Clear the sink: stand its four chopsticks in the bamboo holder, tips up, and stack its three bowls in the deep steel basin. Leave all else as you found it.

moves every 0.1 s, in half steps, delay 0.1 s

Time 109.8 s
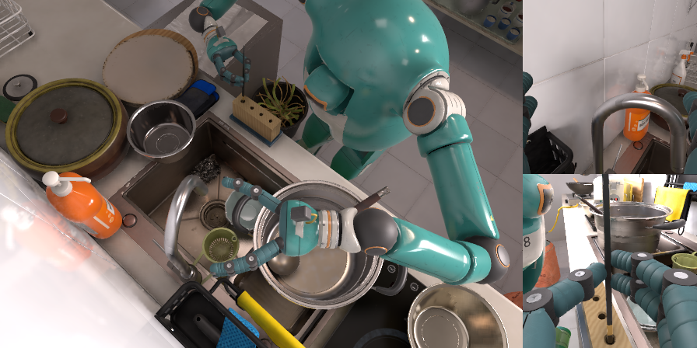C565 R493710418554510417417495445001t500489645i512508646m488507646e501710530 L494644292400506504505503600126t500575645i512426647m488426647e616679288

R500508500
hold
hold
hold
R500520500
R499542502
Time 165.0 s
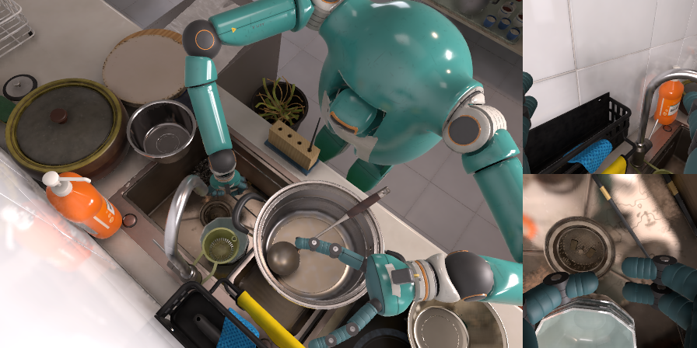C565 R483778359500600500600500510018t500482629i512517630m488517631e471668412 L527644267401506489490503599126t500575645i512426647m488426647e649679282

R500500500502594501500
R502502501502594501500e501496496
R498500499500594500500
R500500500500596500500e502492494
R499500502502596501500
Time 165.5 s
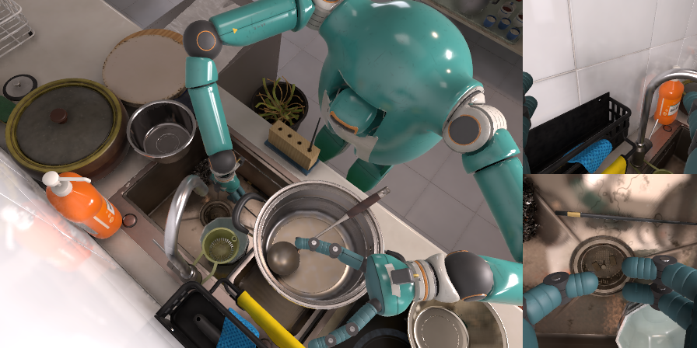C565 R483778359500600500572500430018t500482629i512517630m488517631e472667411 L527644267401506489489503599126t500575645i512426647m488426647e649679282

R500498500502594501500
R500500500502594501500e504494495
R500500500502594501500
R501500498501594502500
R500502500502594501500e504494495
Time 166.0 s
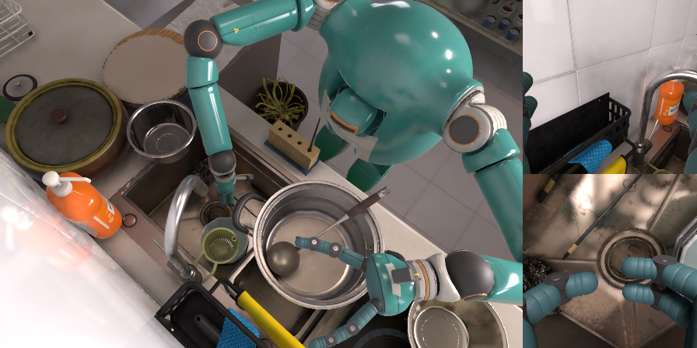C565 R483778359500600501484501401018t500482629i512517630m488517631e473666410 L527644267401506489490503599126t500575645i512426647m488426647e649679282

R500500500500590500500
R500498500500576500500
R501502502500554500500
R503510503500530500500
R509520505
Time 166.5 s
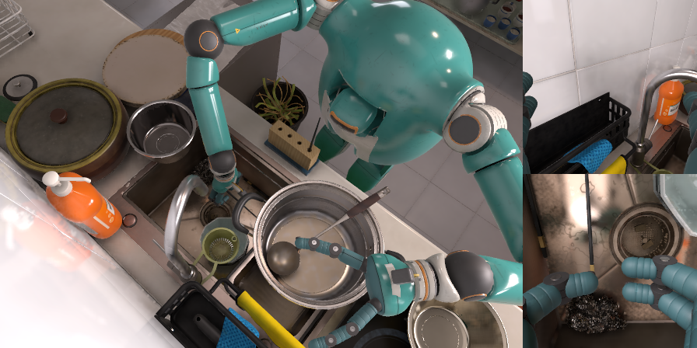C565 R483779360500600500431500427018t500482629i512517630m488517631e473665409 L527644267401506489490503599126t500575645i512426647m488426647e649679282

R519534508e507516483
R524546511
R522550509
R517548505
R513548500
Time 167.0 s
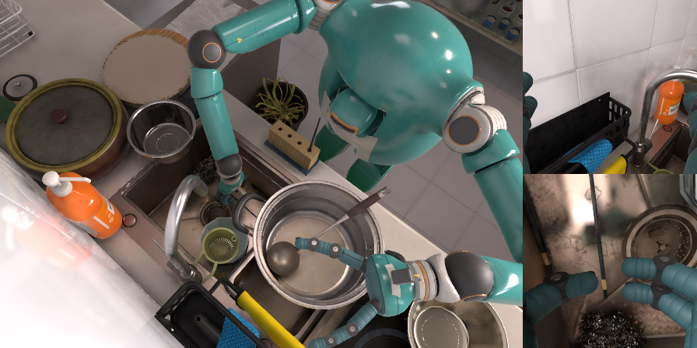C565 R488789361500600500431500427018t500482629i512517630m488517631e475673405 L527644267401506489489503599126t500575645i512426647m488426647e649679282

R507546498
R503534497
R503522497
R502510499
hold
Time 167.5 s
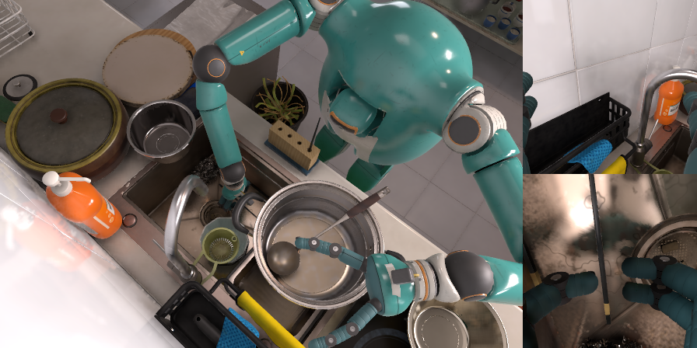C565 R489798361500600500431500427018t500482629i512517630m488517631e477680404 L527644267401506489489503599126t500575645i512426647m488426647e649679282

hold
R501504502t500501500i500499500m500499500
R505510506502498501500t500503499i500498499m500497499
R508518509502496499500t500501500i500499500m500499500
R508522509502494499500t500502499i500498499m500498499
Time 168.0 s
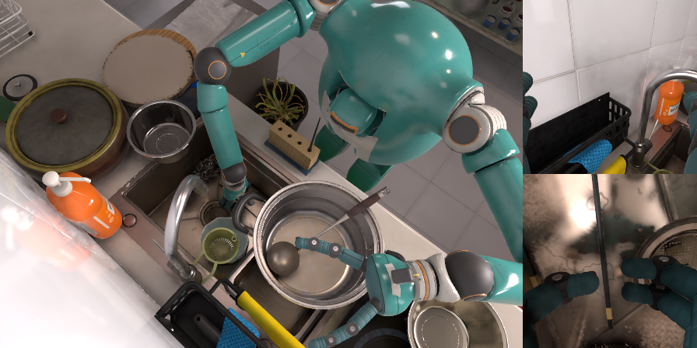C565 R490800362501600501432501426015t500484629i512516630m488516630e477681404 L527644267401506489489503599126t500575645i512426647m488426647e649679282

R505522506t500499501i500500501m500500501e508516494
R501520502500498500500
R501516502
R502512501e500516508
R501504498
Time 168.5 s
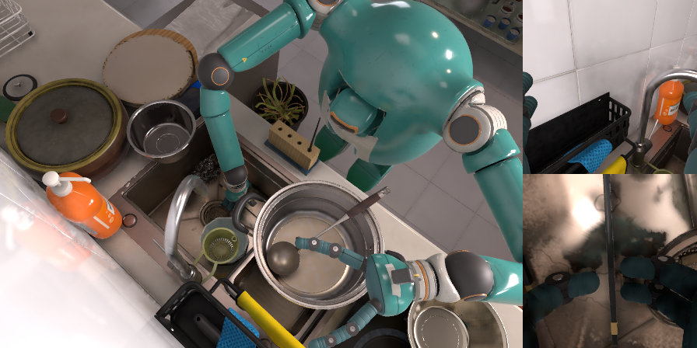C565 R491805363501600502434502425016t500483630i512516631m488516631e479686404 L527644267401506489490503599126t500575645i512426647m488426647e649679282

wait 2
R500502500
hold
R500502500
R500502500
R500504500
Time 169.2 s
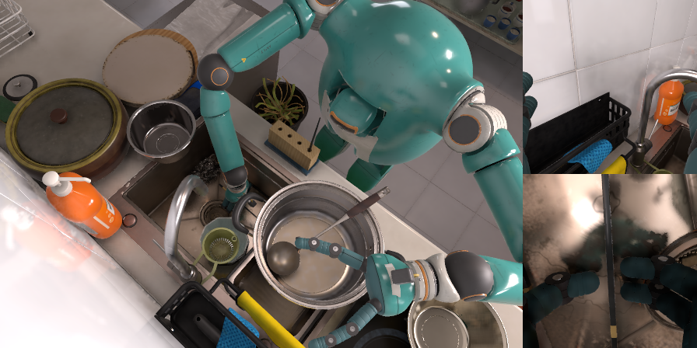C565 R491805363501600502434502425016t500483630i512516631m488516631e479686404 L527644267401506489490503599126t500575645i512426647m488426647e649679282

hold
R500502500
R500502500
hold
hold
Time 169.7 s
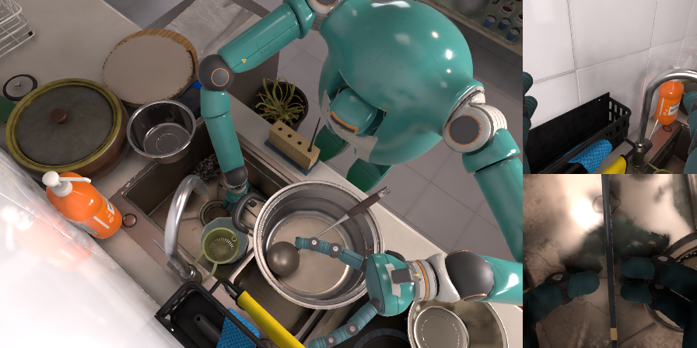C565 R491806363501600502434502425016t500483630i512516631m488516631e479687404 L527644267401506489490503599126t500575645i512426647m488426647e649679282

hold
Rt500505500i500495500m500494500
hold
Rt500505500i500495500
Rt500504500i500495500m500494500
Rt500503500i500495500m500494500
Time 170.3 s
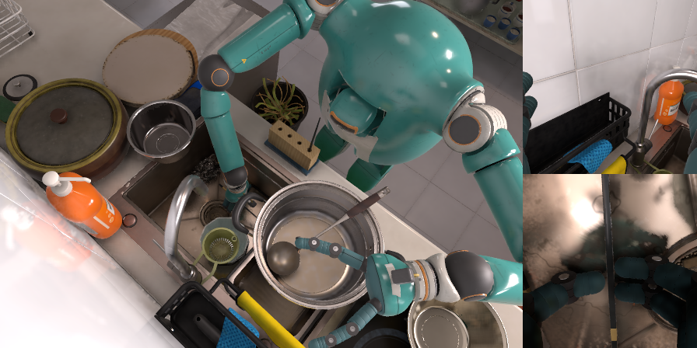C565 R491806363501600502434502425004t500489630i512510631m488509631e479687404 L527644267401506489490503599126t500575645i512426647m488426647e649679282

Rt500504500i500495500m500494500
R500502500t500504499i500495499m500496499
Rt500501498i500499499m500498498
Rt500503497i500498498m500497497
hold
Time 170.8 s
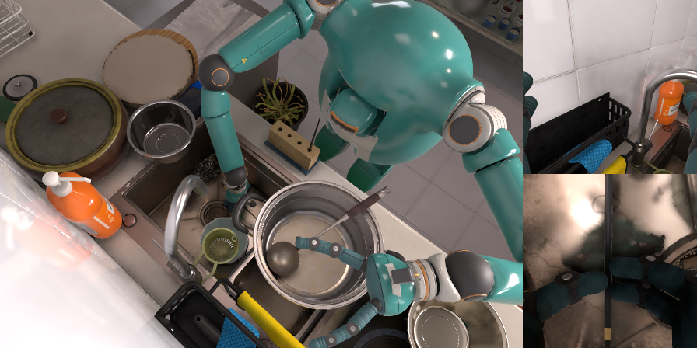C565 R491806363501600502434502425001t500489630i512508631m488507631e479687404 L527644267401506489490503599126t500575645i512426647m488426647e649679282

Rt500504498i500497499m500496498
hold
hold
hold
R500494500
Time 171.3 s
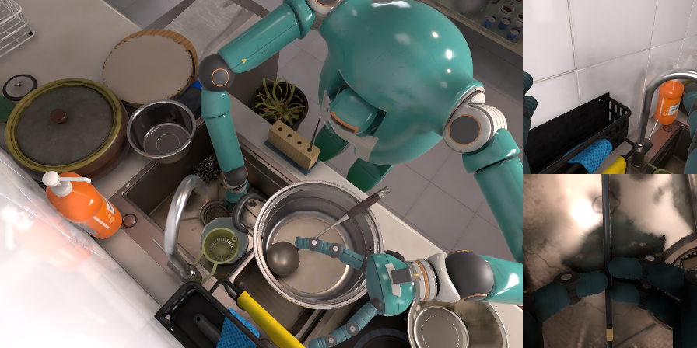C565 R491806363501600502434502425001t500489630i512507631m488507631e479687404 L527644267401506489490503599126t500575645i512426647m488426647e649679282

R500486500
R498482499
R500480500
R500478500
R500476500
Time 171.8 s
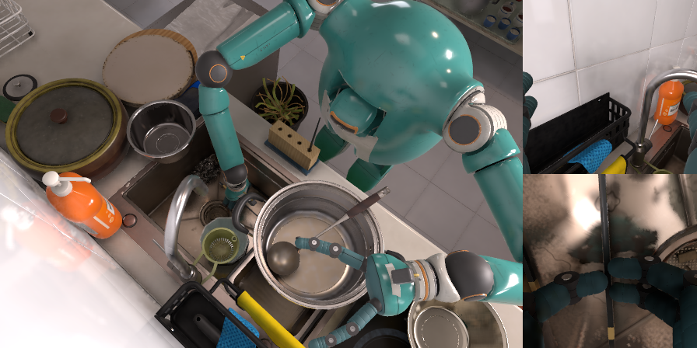C565 R491801363501600501434502425000t500489630i512507631m488507631e477683405 L527644267401506489490503599126t500575645i512426647m488426647e649679282

R500484500
hold
hold
R498492499
R496478499499500498500
R490454493496502493500
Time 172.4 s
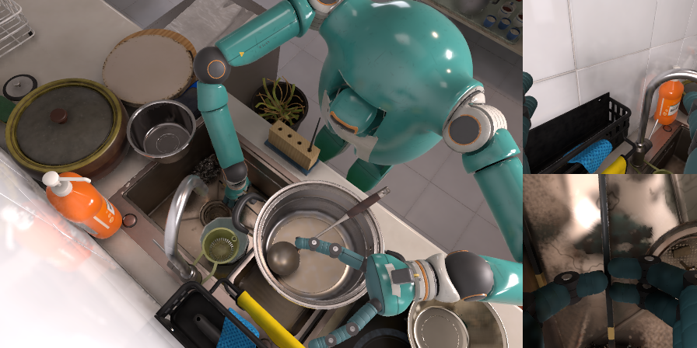C565 R491798363501600501434502425000t500489630i512507631m488507631e476680406 L527644267401506489490503599126t500575645i512426647m488426647e649679282

R485432487491504487500e474454536
R479418485487506481500e467450553
R477412485482508478500e466456569
R481414492480508477500
R487416496479508479500
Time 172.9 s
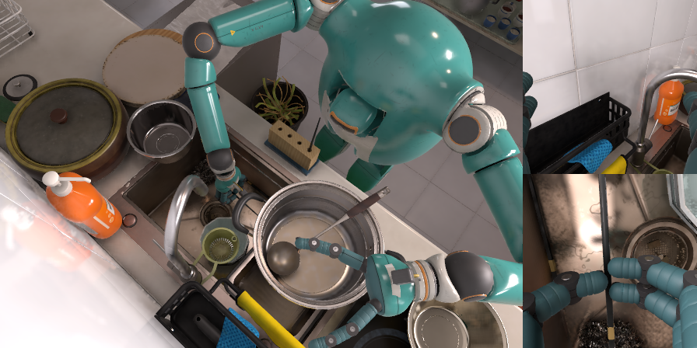C565 R486776359517598487430503429000t500489630i512507631m488507631e468668421 L527643267401506489490503599126t500575645i512426647m488426647e649678282

R500424508479506479500
R506424514477506480500
R513426521475506480500
R520428523474504482500e494480588
R526430523474504482500
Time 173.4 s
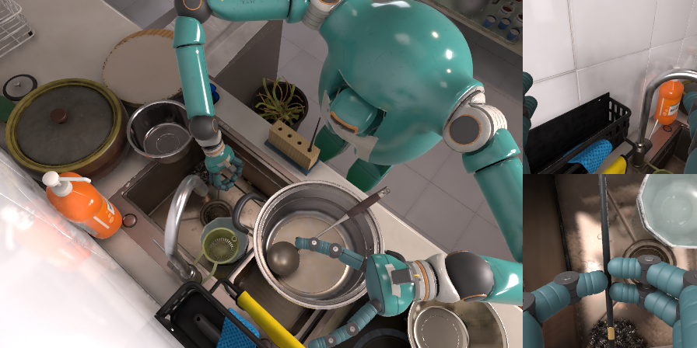C565 R488758362532589468427501432000t500489630i512507631m488507631e464662445 L527644267401506489490503599126t500575645i512426647m488426647e649679282

R530432520474504482500
R531436514476504482500
R534436506477502480500
R535438496475500478500
R532442485477500478500
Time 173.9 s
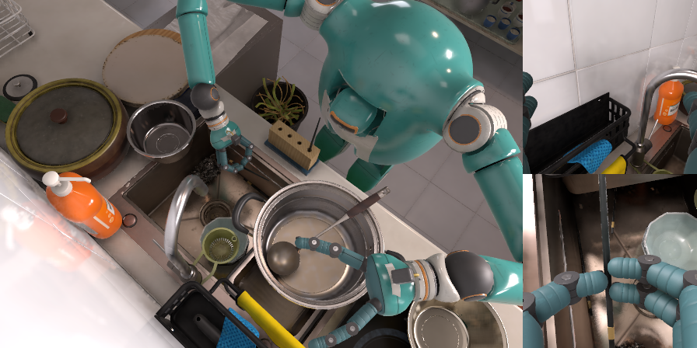C565 R497739365544573448425498434000t500489630i512507631m488507631e465662463 L527644267401506489490503599126t500575645i512426647m488426647e649679282

R531444474477500478500
R530446470478500476500
R530448470478498476500
R532450472480498477500
R534452483480498477500e504554514
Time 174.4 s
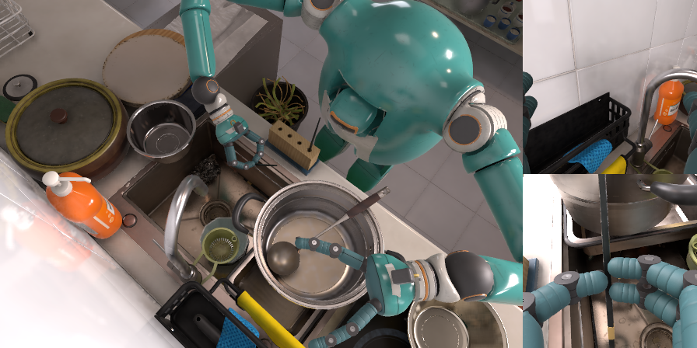C565 R506723357558548435425501433000t500489630i512507631m488507631e466670466 L527644267401506489490503599126t500575645i512426647m488426647e649679282

R539452497478496476500e511568526
R543454517478496476500e519568541
R546452535477496478500e527562554
R547462552479496479500e534560565
R544466560481498481500e541554571
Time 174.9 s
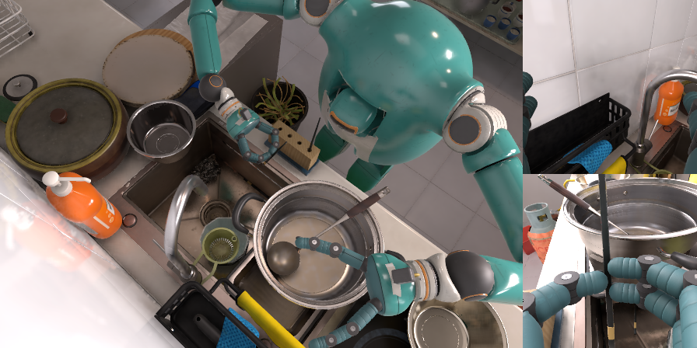C565 R517711362567525430428502431000t500489630i512507631m488507631e471686478 L527644267401506489490503599126t500575645i512426647m488426647e649679282

R543472559482498484500e544550568
R539478556485498487500e546550560
R535484548488498490500e545546551
R533488543490498493500e543540545
R533494535490498493500e541540536
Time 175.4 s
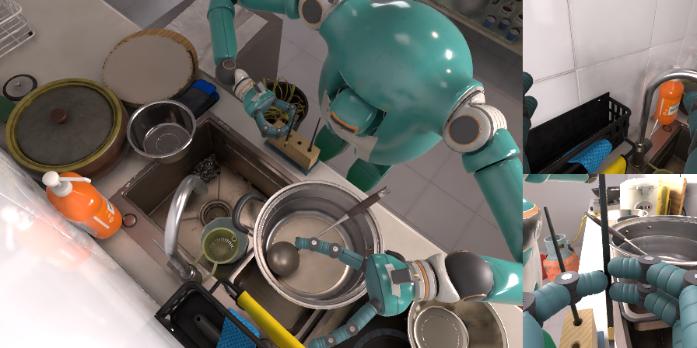C565 R527704376570507429429501430000t500489630i512507631m488507631e483698494 L527644267401506489490503599126t500575645i512426647m488426647e649679282

R534500527492498493500e538540526
R529502515494498494500e529536513
R524506505e520530504
R515508498498500499500e513524498
R507506496e507518496
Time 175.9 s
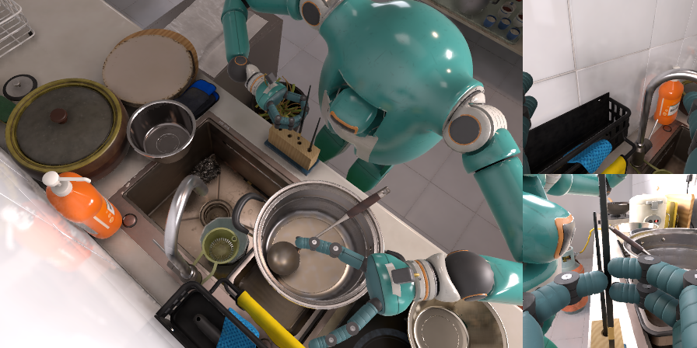C565 R535705381571500430430500429000t500489630i512507631m488507631e490706497 L527644267401506489490503599126t500575645i512426647m488426647e649679282

R503502497e503510497
hold
hold
hold
R501506502
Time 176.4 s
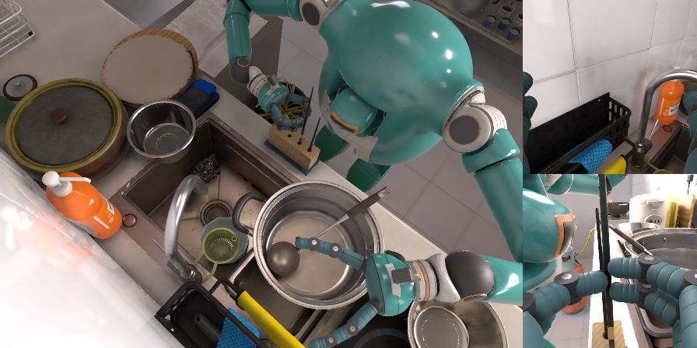C565 R536705381571500430430500429000t500489630i512507631m488507631e491708497 L527644267401506489490503599126t500575645i512426647m488426647e649679282

R500510506499500502500
R500512508
R500512506499500504500
R501514502
R502516501
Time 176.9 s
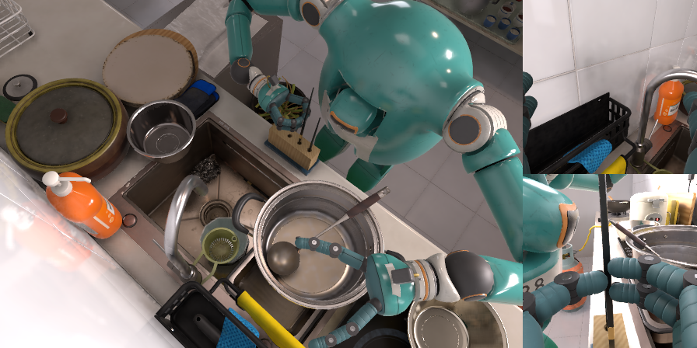C565 R536708382571501430430498429000t500489630i512507631m488507631e493708498 L527644267401506489490503599126t500575645i512426647m488426647e649679282

R500516500
R501514498
R501514498
R500514500
hold
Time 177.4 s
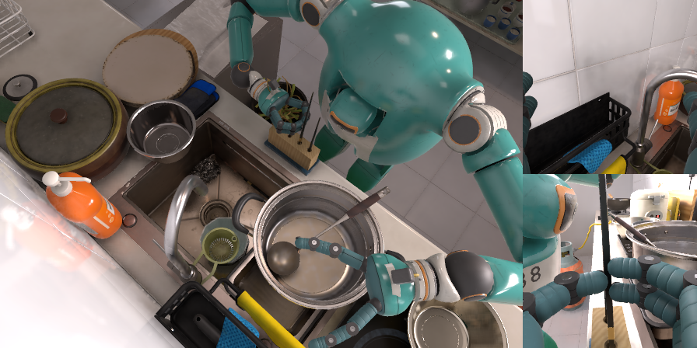C565 R536712382571501430430498429000t500489630i512507631m488507631e494711498 L527644267401506489490503599126t500575645i512426647m488426647e649679282

hold
hold
R500518500
R500536500t500504497m500497499
R500550500
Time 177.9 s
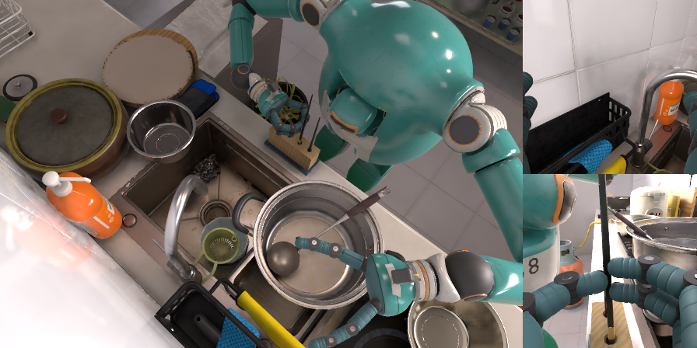C565 R536716382571501430430498429000t500489630i512507631m488507631e496713498 L527644267401506489490503599126t500575645i512426647m488426647e649679282

R500554500
R500542500
R500524500e503506497
R501510498
hold
